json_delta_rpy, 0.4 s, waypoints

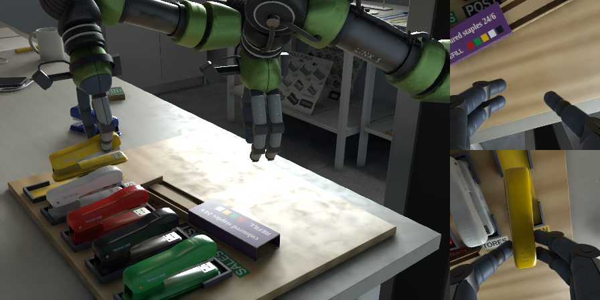R 567 -230 837, -7 -4 -100, -16 -99 5, 20, tips 0 -20 145, 12 17 147, -12 17 146. L 406 -30 856, 0 -1 -100, -39 -92 0, 46, tips 0 32 146, 12 -31 147, -12 -31 147. Camera 873 525 1160, -54 -74 -40, -80 59 -1

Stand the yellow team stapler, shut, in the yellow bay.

{"right": {"position": {"x": 30.3, "y": -16.7, "z": -1.7}, "rotation": {"roll": 0.1, "pitch": 0.3, "yaw": 9.3}, "grip": 0.04, "thumb": {"thumb_x": 0.0, "thumb_y": 21.6, "thumb_z": -9.3}, "index": {"index_x": 0.0, "index_y": -18.8, "index_z": -7.3}, "middle": {"middle_x": 0.0, "middle_y": -16.7, "middle_z": -6.6}}, "left": {"position": {"x": -0.4, "y": 0.1, "z": 0.1}, "thumb": {"thumb_x": 0.0, "thumb_y": 0.1, "thumb_z": 0.0}, "index": {"index_x": 0.0, "index_y": -0.1, "index_z": -0.1}, "middle": {"middle_x": 0.0, "middle_y": -0.1, "middle_z": -0.1}}}
